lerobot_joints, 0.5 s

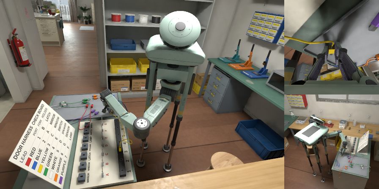R joints 19 80 88 117 79 79 -117, 213 -422 28, -43 1 -90, -28 -95 12, 18. Torso joints 613. Base. Camera 1217 -108 861, -84 -7 -54, -13 99 7
{"j1.pos": 19.0, "j2.pos": 80.4, "j3.pos": 87.5, "j4.pos": 117.2, "j5.pos": 79.0, "j6.pos": 78.7, "j7.pos": -116.5, "grip.pos": 15, "t1.pos": 613.0, "forward.pos": 0.0, "left.pos": 0.0, "turn_left.pos": 0.0}

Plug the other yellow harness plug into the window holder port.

{"j1.pos": 19.5, "j2.pos": 82.1, "j3.pos": 85.4, "j4.pos": 117.2, "j5.pos": 76.7, "j6.pos": 80.0, "j7.pos": -117.5, "grip.pos": 0, "t1.pos": 613.0, "forward.pos": -0.1, "left.pos": 0.0, "turn_left.pos": 0.0}
